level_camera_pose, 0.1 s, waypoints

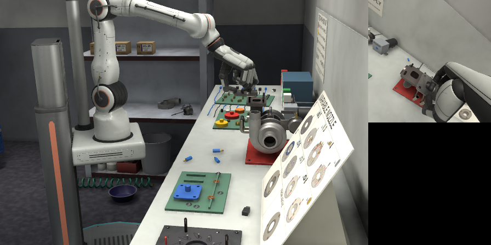R 194 406 1636, 1 100 0, 98 -1 -19, 3, tips 24 48 154, 26 82 157, 9 63 92, -14 60 82, -31 59 74. Base. Camera 1450, -1 30 95, 100 3 0
R548601659501600500598499481003t500500500i500500500m500500500r500500500l500500500 B500500500

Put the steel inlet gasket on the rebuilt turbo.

R559603673502600502598499481000t500504499i501496498
